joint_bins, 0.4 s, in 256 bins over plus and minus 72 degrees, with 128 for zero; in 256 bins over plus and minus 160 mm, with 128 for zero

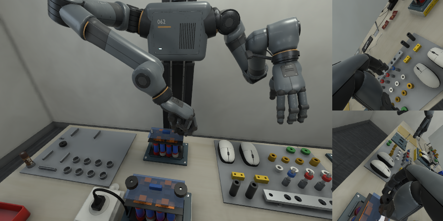R joints 90 49 -104 115 88 -23 -5, 473 40 859, 1 -1 -100, 9 100 -1, 19, tips 16 29 123, 25 64 125, 6 65 124, -14 43 56. L joints -2 38 2 139 25 -103 10, 437 347 945, -13 26 -96, -98 11 16, 96, tips 17 13 122, 29 -106 123, 6 -107 125, -18 -107 121. Torso joints 636. Base. Camera 885 38 1190, -85 -10 -52, -11 99 -2

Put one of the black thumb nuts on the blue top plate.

105 133 141 138 52 103 217 13 128 128 128 128 128 128 128 128 128 128 128 128 128 128 128 128 128 128 128 255 128 128 128 128 128 128 128 128 128 128 128 128 128 128 128 128
